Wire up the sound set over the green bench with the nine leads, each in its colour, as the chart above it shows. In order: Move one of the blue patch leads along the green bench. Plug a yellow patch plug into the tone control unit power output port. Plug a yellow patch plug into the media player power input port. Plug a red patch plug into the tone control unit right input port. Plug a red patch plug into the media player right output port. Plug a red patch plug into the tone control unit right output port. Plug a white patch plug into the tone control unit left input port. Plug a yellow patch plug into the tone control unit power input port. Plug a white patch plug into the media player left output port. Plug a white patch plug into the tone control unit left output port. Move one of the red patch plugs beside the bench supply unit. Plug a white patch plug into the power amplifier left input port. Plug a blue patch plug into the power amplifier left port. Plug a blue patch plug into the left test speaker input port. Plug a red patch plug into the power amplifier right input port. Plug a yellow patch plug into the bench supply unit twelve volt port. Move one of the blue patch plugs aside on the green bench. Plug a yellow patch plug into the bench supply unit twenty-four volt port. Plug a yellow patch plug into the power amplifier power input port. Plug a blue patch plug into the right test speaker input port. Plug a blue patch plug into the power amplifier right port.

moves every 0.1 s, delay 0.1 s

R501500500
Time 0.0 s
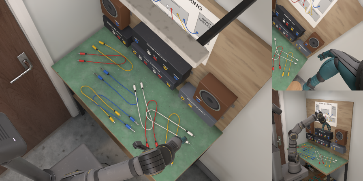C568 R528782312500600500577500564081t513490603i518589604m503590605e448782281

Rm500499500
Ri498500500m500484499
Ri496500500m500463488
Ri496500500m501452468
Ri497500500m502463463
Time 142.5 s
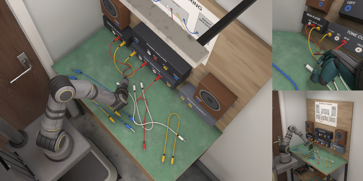C568 R478890420472591531555488583009t515524590i515555591m505536562e427795374

R502501500501517513500
R503503500501515511500
R503505500501513509500
R504508500501508506500
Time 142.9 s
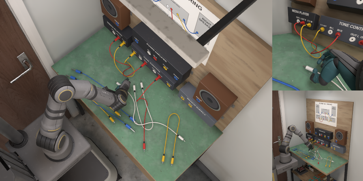C568 R478891420466586538570496571009t515524590i515555591m505536562e426794374

R505510501
R505509501
R504506501
R502503501500500500500
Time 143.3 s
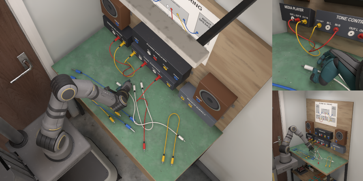C568 R480894420464584541575500566009t515524590i515555591m505536562e428797376

hold
hold
hold
R500501500502498501500
R501502500503496502500
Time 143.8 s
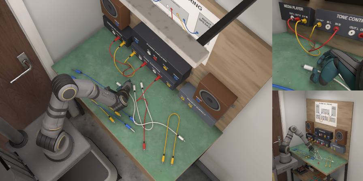C568 R480895420464584541575500566009t515524590i515555591m505536562e429797377

R501503500505493504500
R501503501505491505500
R501504501506489507500
R501504502506489507500
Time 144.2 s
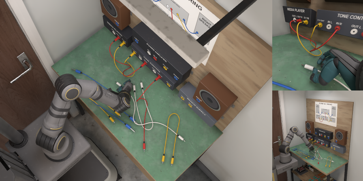C568 R480896421458581542570499571009t515524590i515555591m505536562e432800378

R502504502505490506500
R501504501504492505500
R501505501
R500507501502497502500
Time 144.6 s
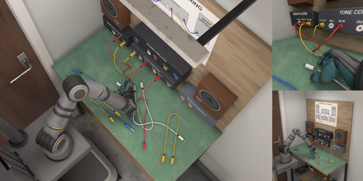C568 R480897421447575540561500579009t515524590i515555591m505536562e439806379

R500508502
R500508501
hold
R500503500
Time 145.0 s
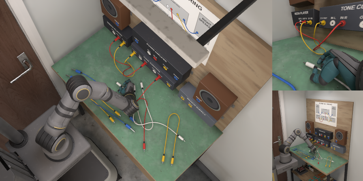C568 R480900422445573540559500581009t515524590i515555591m505536562e441808380

hold
Rt500502500i500498500
Rt499505501i500496501
hold
